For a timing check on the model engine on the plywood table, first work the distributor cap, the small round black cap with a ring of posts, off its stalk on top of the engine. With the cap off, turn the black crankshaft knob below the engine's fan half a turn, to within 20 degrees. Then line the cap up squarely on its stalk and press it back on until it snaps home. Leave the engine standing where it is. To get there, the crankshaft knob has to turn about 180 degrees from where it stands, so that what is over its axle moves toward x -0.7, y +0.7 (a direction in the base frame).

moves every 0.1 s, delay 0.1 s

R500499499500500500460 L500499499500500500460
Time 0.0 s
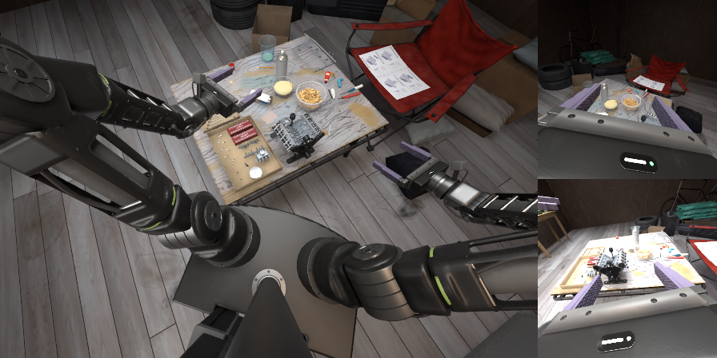C568 R601656335451538578583492556110e608556252 L481626385556524579578514440110e432540285

R498505503499502504460 L502504502499501500460
R495515509497504510460 L506512506498502501460
R491525516495507517500 L511522511496504502500
R487533520493509522500 L516529515494505502460
R481537521492510524460 L518533516493505502465
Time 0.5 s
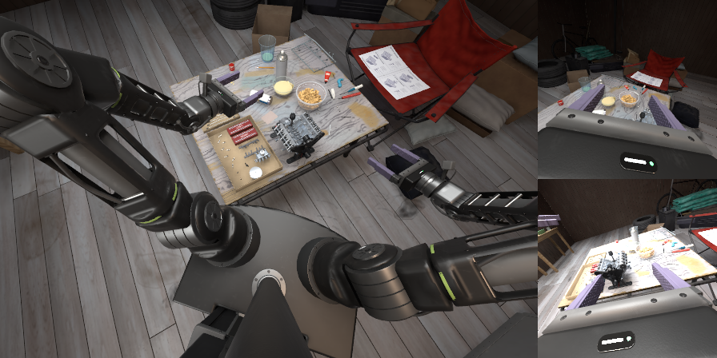C568 R597666342450532580586516548093e615566259 L486635390560530574575512435086e432543296

R477538520492510525467 L519534514493505503500
R475537517492509525500 L519534512493505503500
R473537514492508525500 L520533511494506503500
R471536513492507525500 L520534510494506504500
R469535511492507525500 L521534509494505504500
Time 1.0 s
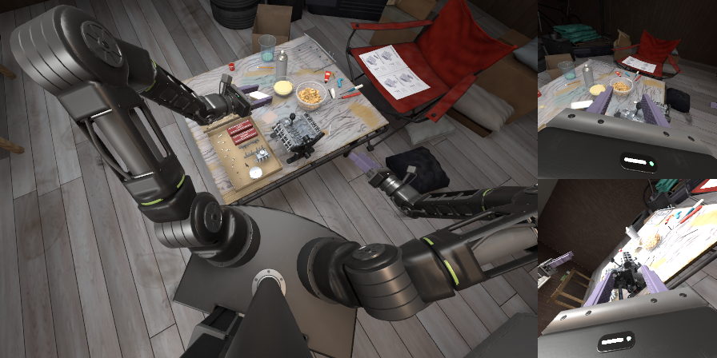C568 R583687351449520584573562529060e624593270 L497655397566542563566507426060e436553315

R468535509492506524500 L521533508494505504500
R467534508492506524500 L522534506494505504500
R466533508493505525500 L522534504494505504500
R466534507493504525500 L523533503494505505500
R466535506492503526500 L524533501494505505500
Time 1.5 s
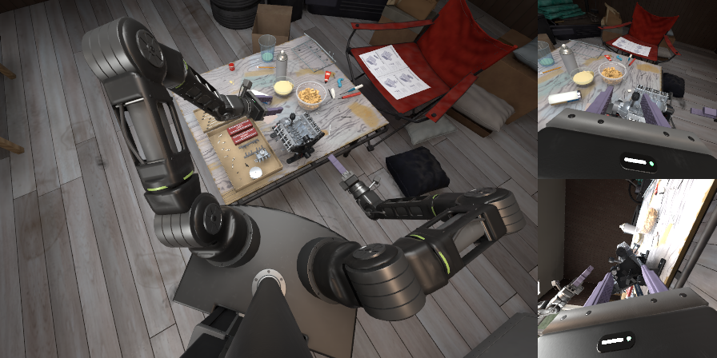C568 R563709356451507587532594510060e622623277 L511676401568555549557503418060e443564329

R467534505492503526500 L524533498494505505500
R472529504493502523500 L521528496495504504500
R480522503495501517500 L516519496497503503500
R489513502497501509500 L508510497
R496504500498501503500 L503503498
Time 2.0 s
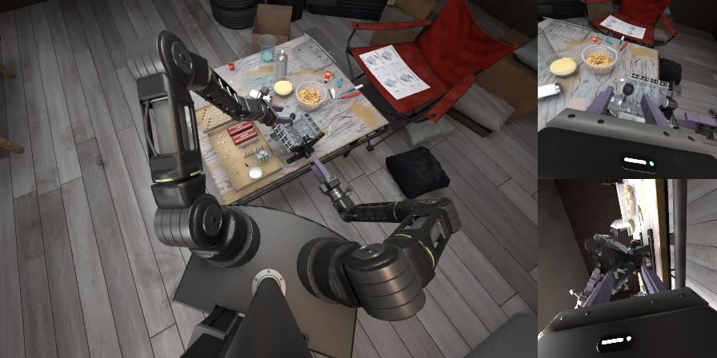C568 R552721358452500587501600501060e613644278 L520687400567562541552500415060e450572335

hold
R500499500500500500500
hold
R500499499
hold
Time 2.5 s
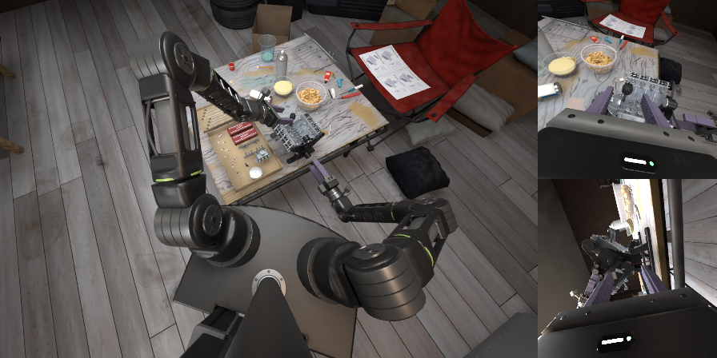C568 R551721358452500588500600500060e613644278 L520687400567562541552500415060e450572335

hold
R500499499 L500498498
hold
hold
hold
R496499507500500500481 L505506504499500500478
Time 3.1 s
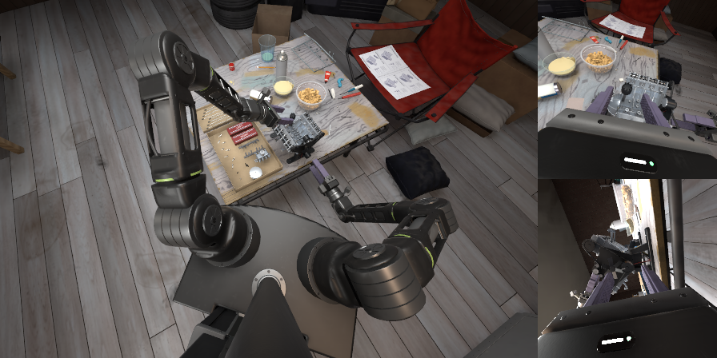C568 R552721358452500588500600500060e613644278 L520687399567562541552500415060e450572335

R492499515 L512512509
R489499521 L517516511
R489500521 L518516511500500501500
R490499517 L514513509
R494499511 L509508505
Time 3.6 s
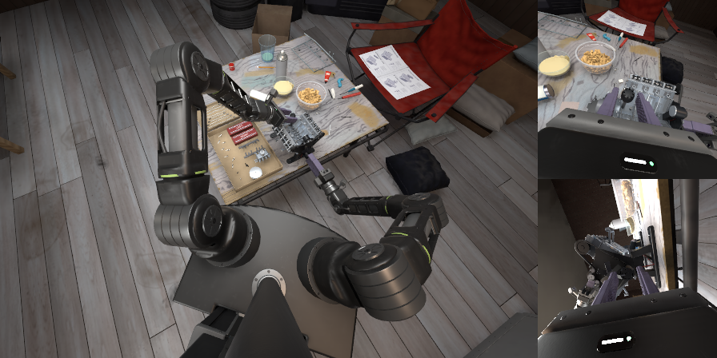C568 R546721368452500588500600500041e609646283 L528695405567563540552499415038e456581340

R496499505 L505504502
hold
hold
R500499499500500500460 L499499499501500500462
hold
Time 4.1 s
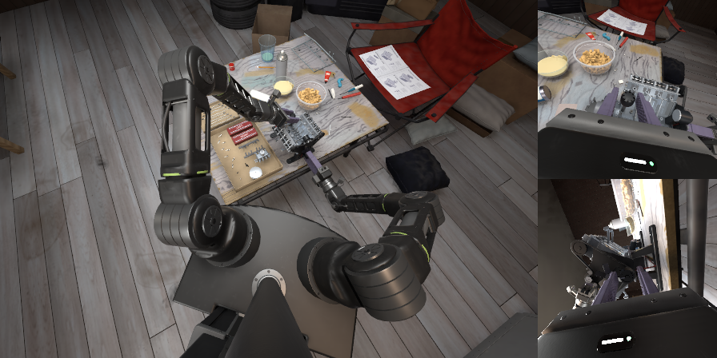C568 R546721369452500588500600500041e608646284 L529696406566563541552500415038e457583341

hold
hold
hold
hold
hold
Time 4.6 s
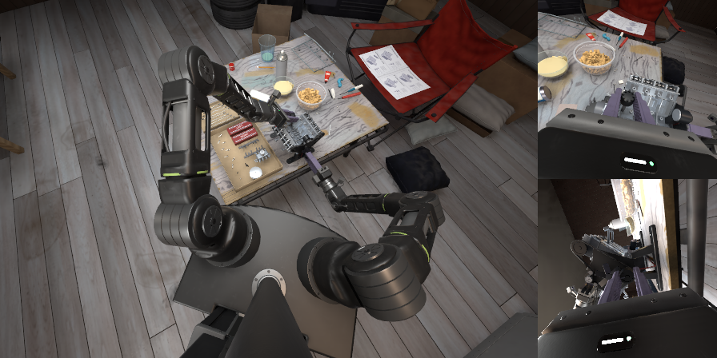C568 R546721369452500588500600500027e608646284 L529696406567563541552500415026e457582341

L499496500
L499493500
L500488500
L500482499
L500476499
L500475499
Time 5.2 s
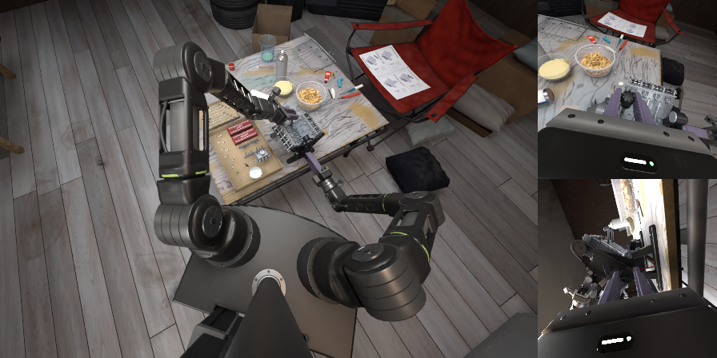C568 R546721369452500588500600500027e608646284 L529689406566563541552500415026e455577338

L501479499
L500486499
L500493499
L500497499
hold
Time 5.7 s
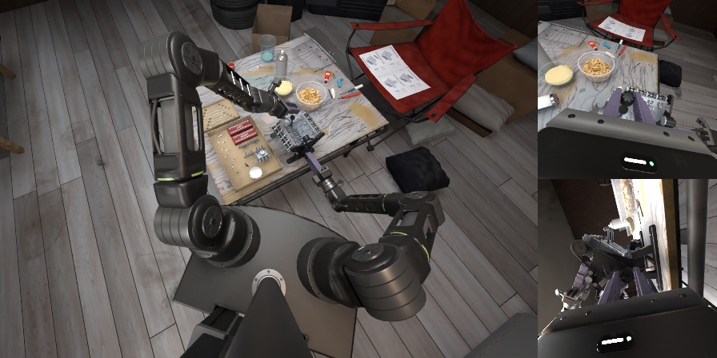C568 R546721369452500588500600500027e608646284 L529682406566563541552500415026e454572336

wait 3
R500500500
hold
hold
R499500500505500490500
R499500500511500479500
R499500500517500469500
R499500500521500461500e497498505
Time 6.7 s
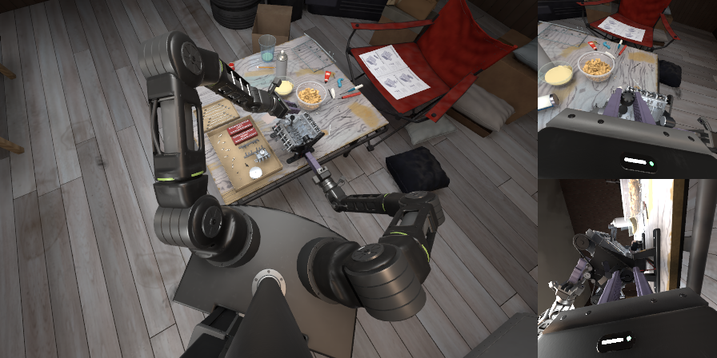C568 R545721369452500588521597511027e608646284 L529682406566563541552500415026e454572336

R499500500524500456500
R500500500525500454500
R500500500525500453500
R500500500525500453500
R499500500525500453500
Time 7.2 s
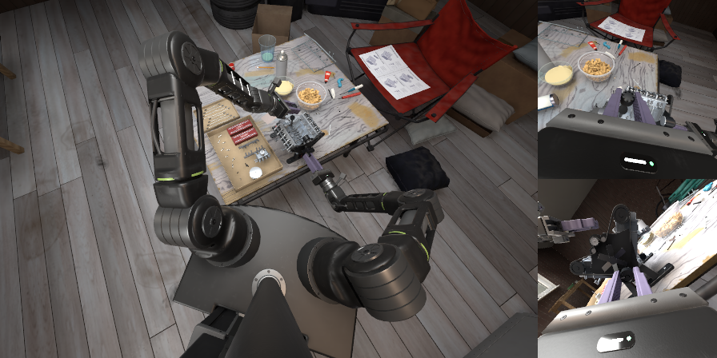C568 R546721369452500588582536545027e608646285 L529682406566563541552500415026e454573336

R499500500525500454500
R500500500525500454500
R500500500525500454500e497497506
R500500500525500453500
R499500500525500454500
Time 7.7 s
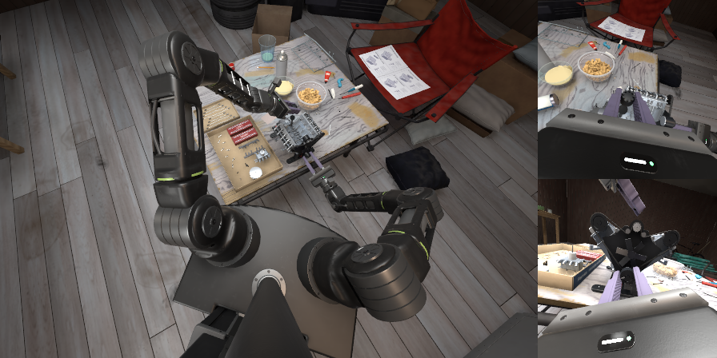C568 R546721369452500588571441539027e607645287 L529682406566563541552500415026e454572336

R499500500524500456500
R500500500522500459500
R500500500518500466500e502502496
R500500500514500474513
R500500500507500486500
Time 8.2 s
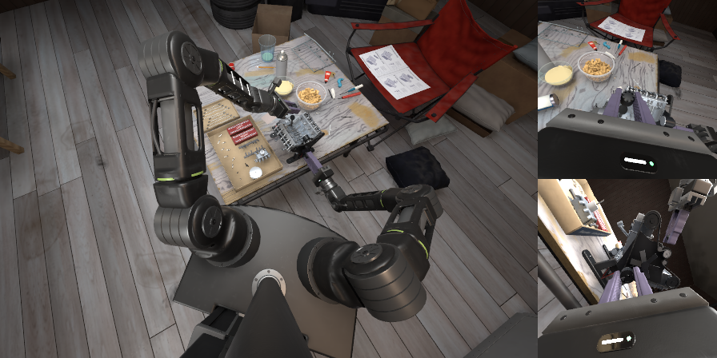C568 R546721369452500588504400502027e607645287 L529682406566563541552500415026e454572336

R500500500502500496500
hold
R499499500500500500500
hold
hold
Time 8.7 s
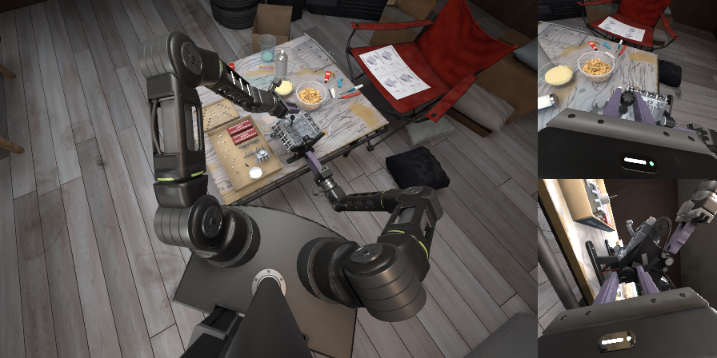C568 R545721369452500588500400500040e607645287 L529682406566563541552500415026e454572336

hold
R503499494500500500520 L500508499
R506499488 L500518499
R510499481 L499522500
R513499475e515500480 L499521500
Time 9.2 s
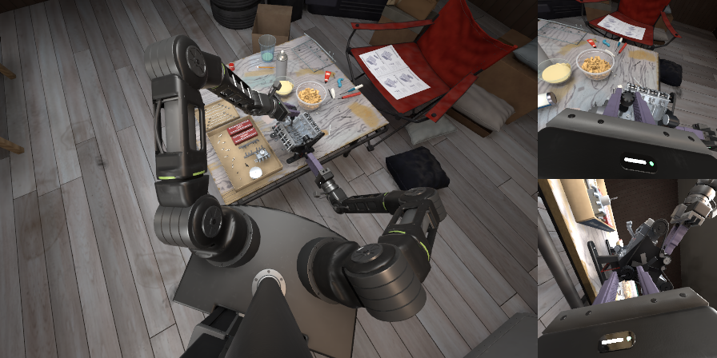C568 R548721365452500588500400500041e609644285 L529689406566563541552500415026e455577338

R514499473e517503474 L500516499
R514499475e513501479 L500511498
R510499481e508500486 L499507499
R506500488e505501490 L499506500
R503500494e503502493 L500505500
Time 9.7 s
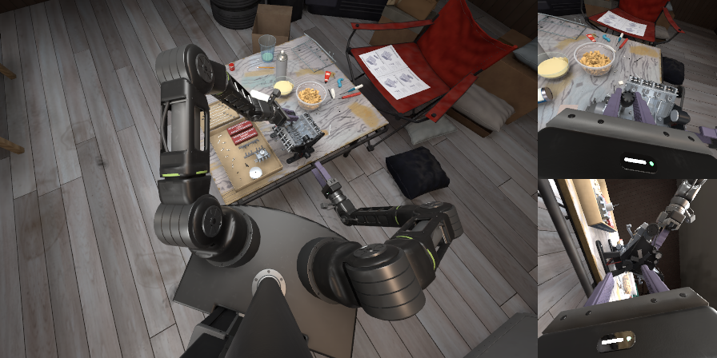C568 R554721353452500588500400500060e616644274 L529695406566563541552500415026e456582341

R500499498 L500505499
L500507499
L500509499
L500507500
hold
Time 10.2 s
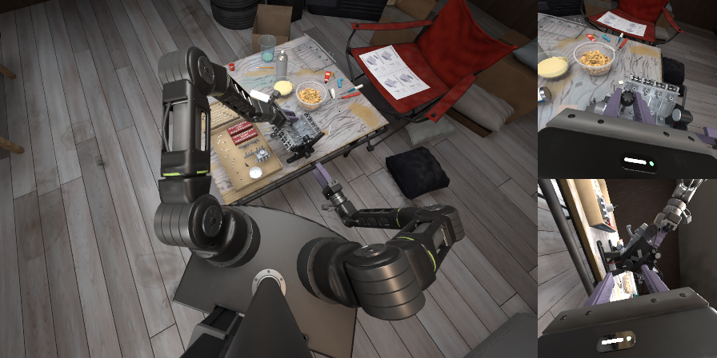C568 R555721354452500588500400500060e616644274 L530696406567562541552500415026e457583342

hold
L499504499
L499502499
L499500499
hold
L500499499
R500499499
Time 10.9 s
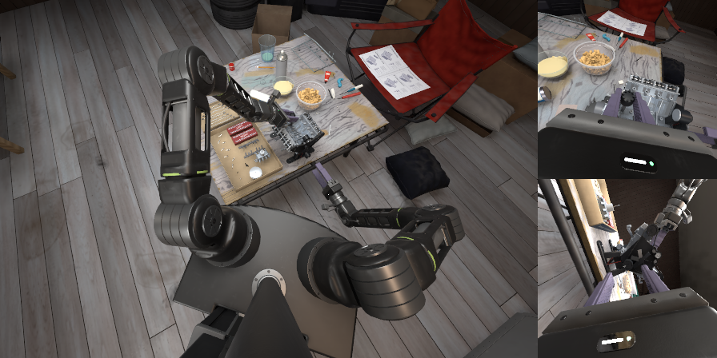C568 R554721353452500588500400500060e616644274 L529696406567563541552500415026e456583341

hold
L500499499500500500500
hold
hold
L499499499500500500512
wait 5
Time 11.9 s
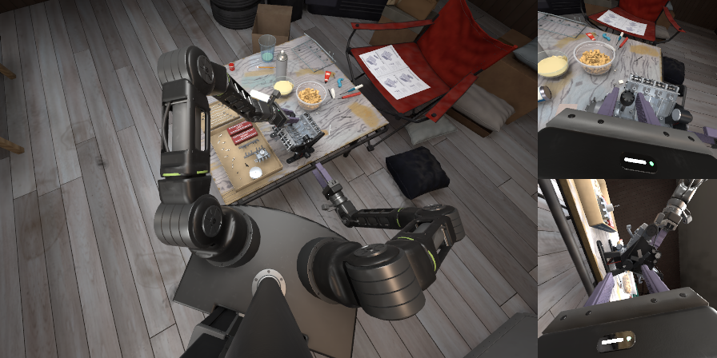C568 R555721353452500588500400500060e616644273 L529696406567563541552500415038e456583341

L499498499500500500522
L494493496
L486487491
L476478486
L470472482
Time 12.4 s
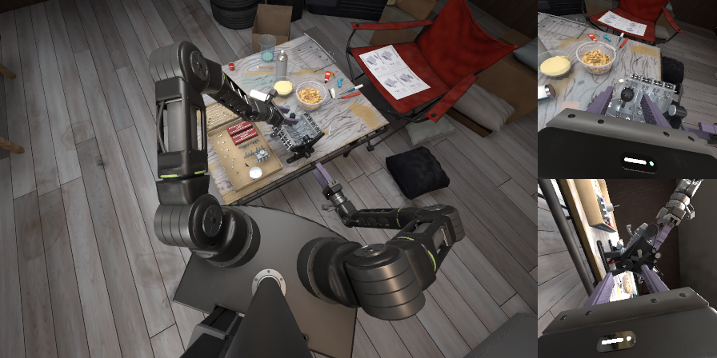C568 R555721353452500588500400500060e616644273 L522689401566563541552500415060e452576338

L472474483
L480480486
L490489492
hold
hold
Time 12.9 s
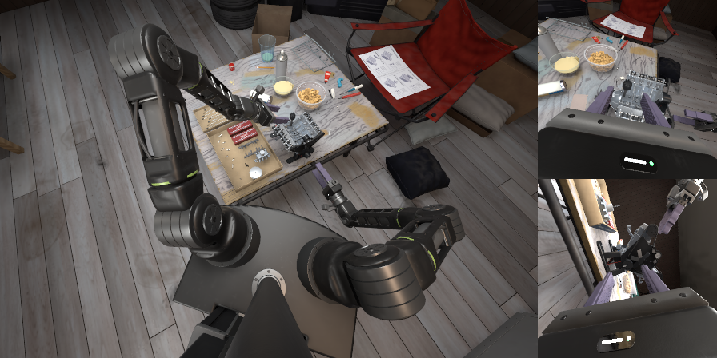C568 R555721353452500588500400500060e616644274 L514682397566563541552500415060e446567331

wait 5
L499499499
hold
hold
hold
hold
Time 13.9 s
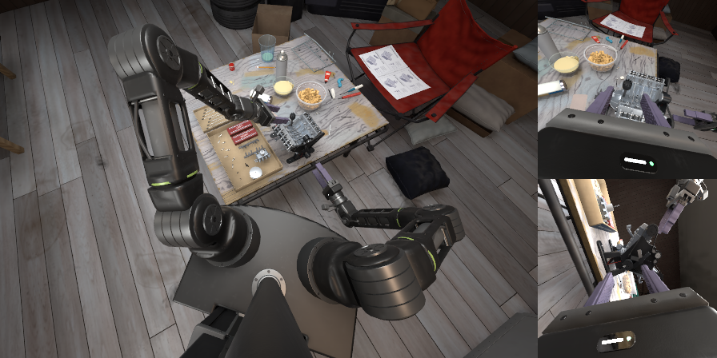C568 R555721353452500588500400500060e616644274 L514682397567563541552500415060e446567331

hold
hold
hold
hold
hold
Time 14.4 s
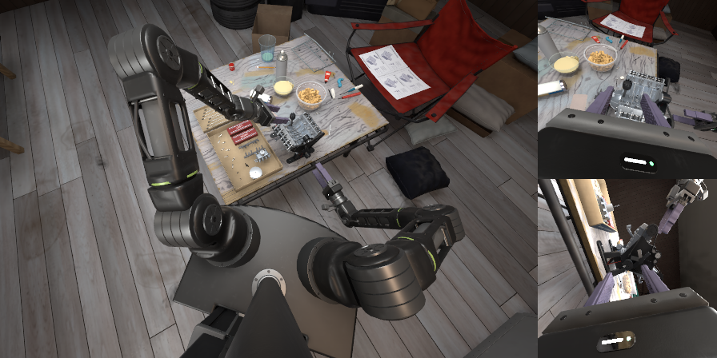C568 R555721353452500588500400500060e616644274 L514682397567563541552500415060e446567331

done
